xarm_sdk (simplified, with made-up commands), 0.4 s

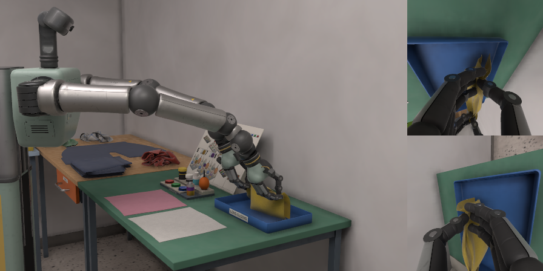R 855 -217 92, 52 10 -85, -75 -43 -51, 0, tips 0 -20 142, 23 -9 142, 0 -2 145, -23 -9 142. L 776 -50 87, 44 -8 -89, 81 47 36, 0, tips 0 12 142, 23 10 142, 0 -5 148, -23 0 144. Base. Camera 534 -1748 566, 5 98 -17, 100 -5 0
right.set_servo_cartesian([854.8, -217.0, 91.6, -148.9, -8.3, -65.1])
right.set_gripper_position(0)
right.move_thumb(0.0, -20.1, 142.3)
right.move_index(23.0, -9.4, 142.2)
right.move_middle(0.0, -2.4, 145.0)
right.move_ring(-23.0, -8.5, 142.0)
left.set_servo_cartesian([776.0, -49.9, 87.1, 158.3, 16.2, 114.2])
left.set_gripper_position(0)
left.move_thumb(0.0, 12.3, 142.2)
left.move_index(23.0, 9.7, 141.7)
left.move_middle(0.0, -5.2, 148.1)
left.move_ring(-23.0, -0.3, 143.7)
base.move(0.0, 0.0, 0.0)

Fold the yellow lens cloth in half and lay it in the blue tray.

right.set_servo_cartesian([843.8, -223.7, 71.6, -152.3, -7.5, -65.0])
right.move_thumb(0.0, -9.1, 137.6)
right.move_index(23.0, -9.8, 141.1)
right.move_middle(0.0, -11.2, 140.7)
right.move_ring(-23.0, -10.7, 140.4)
left.set_servo_cartesian([765.0, -55.0, 69.4, 159.9, 14.9, 114.6])
left.set_gripper_position(2)
left.move_thumb(0.0, -1.3, 135.5)
left.move_index(23.0, 9.5, 141.6)
left.move_middle(0.0, 10.7, 141.0)
left.move_ring(-23.0, 3.9, 141.5)
base.move(-0.1, 0.1, 0.0)
